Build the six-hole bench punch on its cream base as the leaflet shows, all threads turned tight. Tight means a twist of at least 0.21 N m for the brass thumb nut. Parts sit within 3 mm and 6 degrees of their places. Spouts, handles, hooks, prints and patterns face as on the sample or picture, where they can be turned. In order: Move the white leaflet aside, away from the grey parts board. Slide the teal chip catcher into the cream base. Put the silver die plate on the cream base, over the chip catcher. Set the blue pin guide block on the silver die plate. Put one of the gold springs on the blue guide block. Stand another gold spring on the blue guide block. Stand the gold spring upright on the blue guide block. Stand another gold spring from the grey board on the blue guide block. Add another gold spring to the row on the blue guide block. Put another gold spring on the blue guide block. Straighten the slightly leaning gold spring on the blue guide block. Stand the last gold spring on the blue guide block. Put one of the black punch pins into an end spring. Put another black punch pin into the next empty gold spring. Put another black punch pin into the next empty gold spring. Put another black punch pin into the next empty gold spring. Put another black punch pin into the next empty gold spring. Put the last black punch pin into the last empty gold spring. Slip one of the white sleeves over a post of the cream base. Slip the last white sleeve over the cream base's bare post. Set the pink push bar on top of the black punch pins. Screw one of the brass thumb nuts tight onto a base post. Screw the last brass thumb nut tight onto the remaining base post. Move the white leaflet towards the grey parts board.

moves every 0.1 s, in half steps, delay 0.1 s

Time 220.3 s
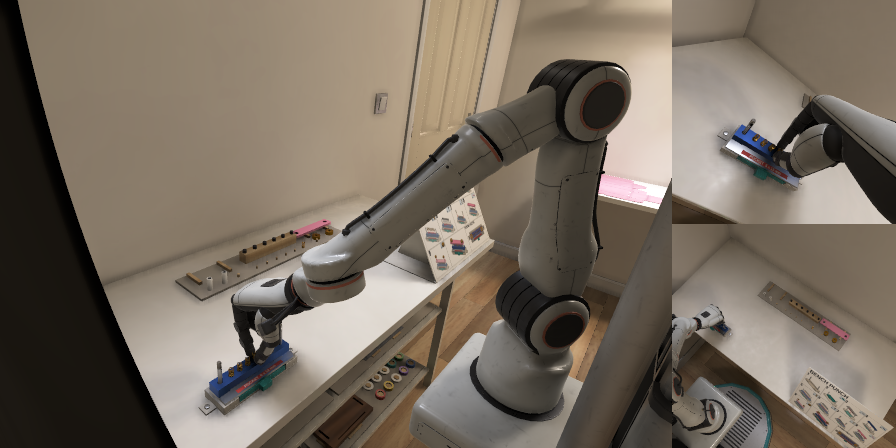C524 R468635397492599507424489564000t521553676i523579678m509563592r486560582l469558574e582510390

Rt500499500i500501500r500499501l500499502
Ri500502500
Rt500497500i500502500r500500501l500500501
Rt500497500i499503500
Rt500496500
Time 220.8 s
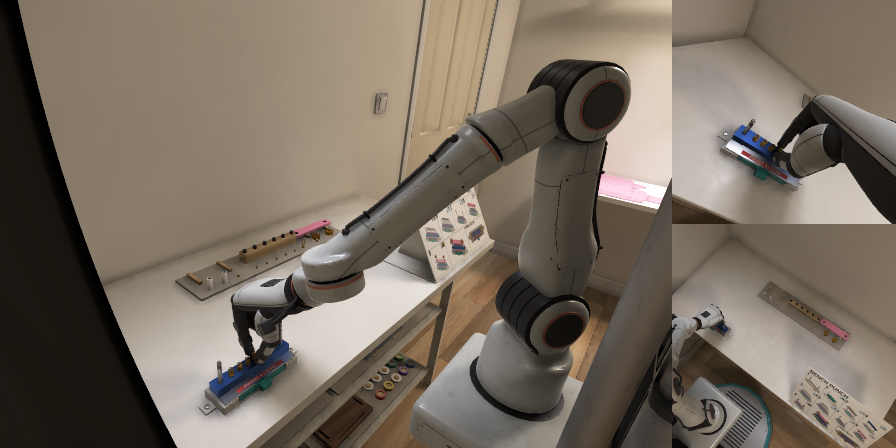C524 R468635397492599507424489564000t521552676i523582678m509563593r486559582l469558575e582510390

Rt500496500
Rt500495501i500501500
hold
Rt500496501
hold
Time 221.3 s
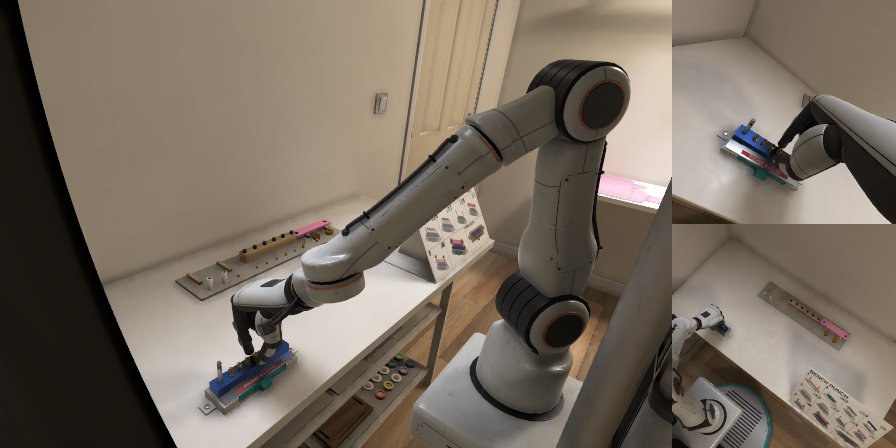C524 R468635397492599507424489564004t521548676i523584678m509563593r486559583l469558575e582510390

hold
R502492501
R502484501t501500500
R502472501t500501500m500499502r500500501l501499501
R502464501m500498505r500499505l501498504
R502458501i500501500m499499507r500499506l501498505
